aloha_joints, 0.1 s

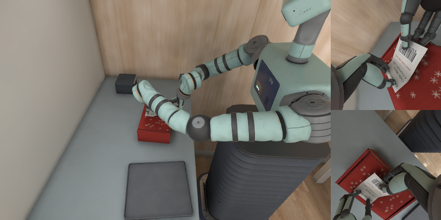R joints 50 27 -47 115 87 -139 -55, 466 -84 102, 87 -5 -50, -50 4 -87, 0, tips 13 32 104, 18 44 104, 3 44 106. L joints 76 11 -54 50 109 -74 -32, 553 -91 86, 9 -1 -100, 5 100 0, 29, tips 12 -19 105, 18 -60 105, 4 -61 105. Torso joints 290. Base. Camera 440 638 720, 3 -75 -66, -100 -6 2
[1.330, 0.199, -0.950, 0.865, 1.897, -1.289, -0.561, 0.36, 0.012, -0.019, 0.105, 0.018, -0.060, 0.105, 0.004, -0.061, 0.105, 0.873, 0.476, -0.826, 2.007, 1.513, -2.418, -0.953, 0.00, 0.013, 0.032, 0.104, 0.018, 0.044, 0.104, 0.003, 0.044, 0.106, 0.290, 0.000, 0.000, 0.000]

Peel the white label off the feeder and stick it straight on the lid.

[1.325, 0.193, -0.951, 0.853, 1.893, -1.286, -0.574, 0.37, 0.013, -0.018, 0.105, 0.018, -0.060, 0.105, 0.004, -0.061, 0.105, 0.874, 0.477, -0.825, 2.006, 1.515, -2.419, -0.953, 0.04, 0.013, 0.030, 0.104, 0.018, 0.047, 0.104, 0.003, 0.046, 0.105, 0.290, 0.000, 0.000, 0.000]
